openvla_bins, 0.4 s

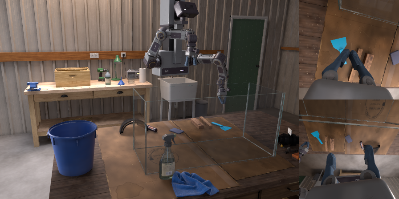R 296 -255 1733, -1 97 26, -83 14 -55, 72. L 639 26 2090, 7 98 -17, -98 4 -19, 0. Base. Camera 805, 1 -97 -26

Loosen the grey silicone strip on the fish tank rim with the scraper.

128 128 128 128 128 128 255 125 167 159 124 96 118 162 128 128 128
